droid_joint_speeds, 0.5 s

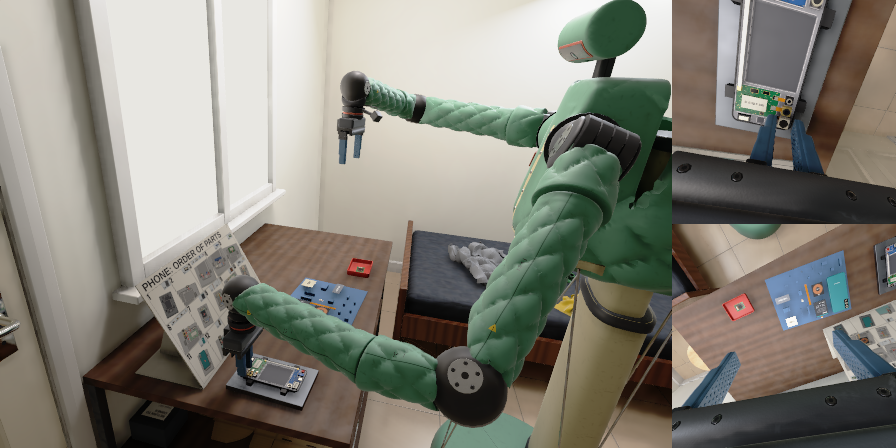R joints 93 22 -82 106 -85 98 -95, 681 81 504, 0 0 -100, 0 100 0, 110. L joints 20 50 -23 87 53 -90 20, 724 578 51, 0 0 -100, -14 99 0, 19. Torso joints 826. Camera 262 1160 720, 36 -86 -36, -91 -41 6

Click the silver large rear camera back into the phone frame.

[0.00, 0.00, 0.00, 0.00, 0.00, 0.00, 0.00, 0.00, 0.00, 0.00, 0.00, 0.00, 0.00, 0.00, 0.00, 0.99, 0.000]
